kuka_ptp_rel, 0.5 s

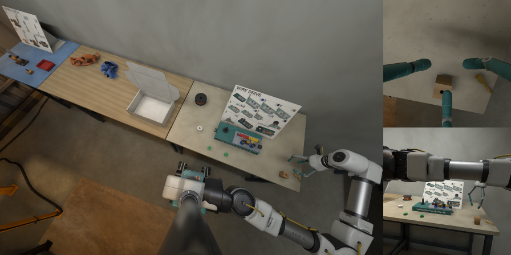R joints 96 110 -82 98 -88 98 -74, 298 -616 111, 3 3 -100, -47 -88 -4, 53, tips 0 -33 199, 28 16 200, -28 16 199. Torso joints 306. Base. Camera 90 0 955, 35 8 -93, 21 -98 -1

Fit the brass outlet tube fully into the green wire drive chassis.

PTP_REL {A1 0.79, A2 3.81, A3 -4.77, A4 -7.45, A5 -0.69, A6 -4.22, A7 -23.84}
GRIP(61.6)
SET_thumb({thumb_x 0.0, thumb_y -3.6, thumb_z 0.0})
SET_index({index_x 3.3, index_y 2.0, index_z 0.0})
SET_middle({middle_x -3.0, middle_y 1.8, middle_z 0.0})
SET_torso({t1 1.8})
